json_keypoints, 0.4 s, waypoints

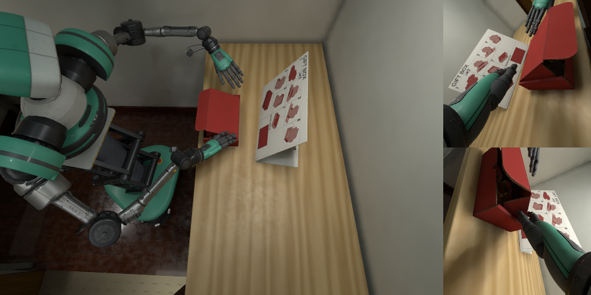R 564 32 837, 51 0 -86, 36 91 22, 29, tips 55 104 74, 27 145 93, 4 150 106, -18 145 98, -40 123 85. L 525 412 887, 27 -2 -96, -66 72 -20, 28, tips 55 -104 74, 26 -141 101, 4 -153 102, -17 -144 98, -39 -121 88. Base. Camera 658 -323 1758, -10 39 -92, 98 17 -3
{"right": {"points": [502.9, 32.4, 939.6, 555.5, 10.5, 831.3, 573.1, 54.5, 841.8], "thumb": [55.3, 104.0, 74.2], "index": [27.3, 145.2, 93.0], "middle": [4.4, 149.9, 106.5], "ring": [-17.7, 145.3, 97.6], "little": [-40.1, 122.7, 85.5]}, "left": {"points": [493.2, 414.0, 1002.2, 509.2, 429.1, 881.9, 541.0, 394.5, 891.3], "thumb": [55.0, -103.9, 74.4], "index": [26.3, -140.6, 100.6], "middle": [4.3, -153.0, 102.3], "ring": [-17.4, -144.3, 97.8], "little": [-39.3, -120.6, 88.3]}, "base": [0.0, 0.0, 0.000]}

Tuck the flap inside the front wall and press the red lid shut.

{"right": {"points": [502.7, 33.9, 938.0, 555.5, 11.6, 830.0, 572.5, 54.5, 839.7], "thumb": [54.2, 104.6, 74.0], "index": [30.3, 143.2, 97.1], "middle": [4.4, 152.7, 102.1], "ring": [-17.5, 144.6, 97.4], "little": [-40.2, 122.7, 85.4]}, "left": {"points": [525.6, 379.5, 989.9, 510.4, 371.8, 868.7, 546.7, 341.4, 875.5], "thumb": [55.1, -103.7, 74.5], "index": [26.3, -143.8, 96.4], "middle": [4.3, -152.8, 101.8], "ring": [-17.3, -144.4, 97.6], "little": [-39.6, -122.5, 85.3]}}
